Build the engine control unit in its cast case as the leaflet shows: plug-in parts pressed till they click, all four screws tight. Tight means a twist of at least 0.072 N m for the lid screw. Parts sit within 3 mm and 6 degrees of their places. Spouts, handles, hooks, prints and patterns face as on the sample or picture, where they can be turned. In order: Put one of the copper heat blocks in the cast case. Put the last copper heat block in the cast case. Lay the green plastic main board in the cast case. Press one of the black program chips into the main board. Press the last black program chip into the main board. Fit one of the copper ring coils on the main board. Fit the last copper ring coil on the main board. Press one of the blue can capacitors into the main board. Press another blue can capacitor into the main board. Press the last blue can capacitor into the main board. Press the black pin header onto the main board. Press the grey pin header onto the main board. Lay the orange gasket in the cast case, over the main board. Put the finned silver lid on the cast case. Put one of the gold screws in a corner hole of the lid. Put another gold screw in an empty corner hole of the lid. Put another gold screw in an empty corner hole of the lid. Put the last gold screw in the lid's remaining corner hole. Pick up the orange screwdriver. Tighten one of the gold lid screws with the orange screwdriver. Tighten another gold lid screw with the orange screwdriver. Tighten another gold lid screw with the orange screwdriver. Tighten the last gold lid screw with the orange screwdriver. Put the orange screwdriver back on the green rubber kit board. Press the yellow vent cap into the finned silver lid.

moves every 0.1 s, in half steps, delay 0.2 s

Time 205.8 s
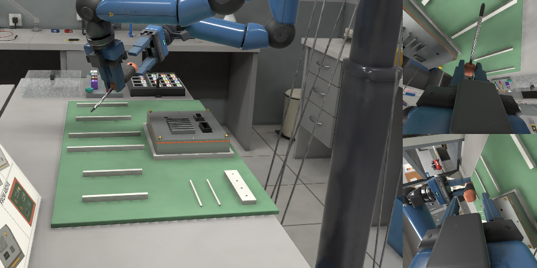C520 R456574593458543420520590538056e560552635 L445586574518592534412500547026e513519541

hold
hold
R495508486
R489518472502500499500
R483522464
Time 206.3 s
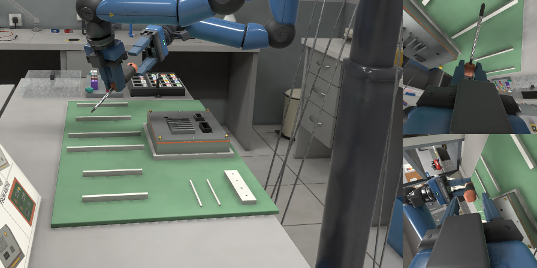C520 R455574593458543420520590538056e560552635 L445586574518592534412500547026e513519541

R480522459
R478522457
R480522459
R481520464
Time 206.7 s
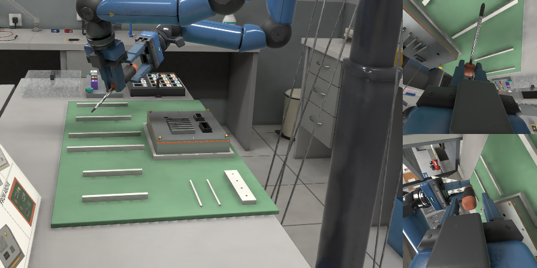C520 R451579584458544421521590539056e555552634 L445586574518592534412500547026e513519541

R483516469
R492508483
R499502496
hold
